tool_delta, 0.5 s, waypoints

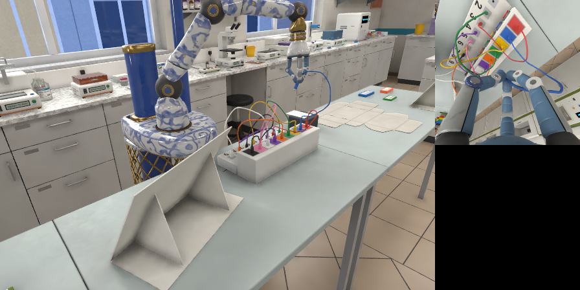R 320 259 1150, 6 99 -16, 78 -14 -61, 3, tips 0 -12 146, 8 1 148, -8 4 147. Base. Camera 593, -2 42 91, 100 4 0

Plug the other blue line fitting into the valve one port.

R594417510501500561497t500505498i498498499m503495498
